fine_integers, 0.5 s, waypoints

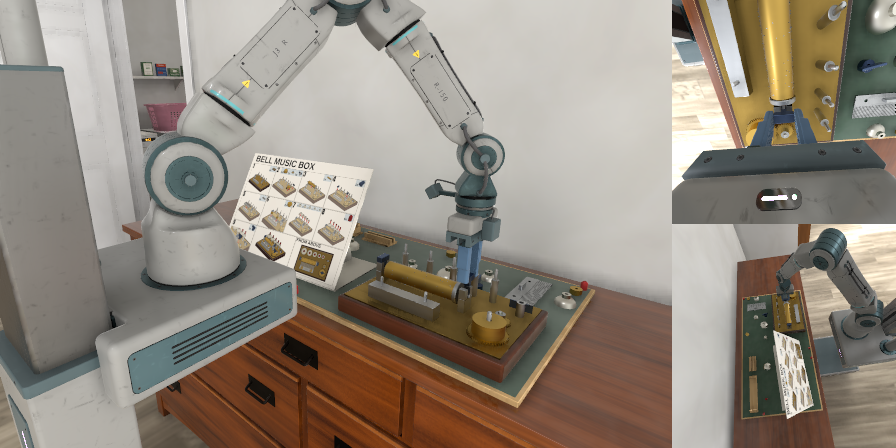R 438 -309 130, 1 0 -100, 100 -3 1, 29. Base. Camera -273 -589 462, 72 62 -31, 65 -76 0
43820,-30944,12984,22456,21870,57,2862,0,0,0

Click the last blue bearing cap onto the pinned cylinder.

43691,-30875,12279,22465,21866,61,1888,0,0,0
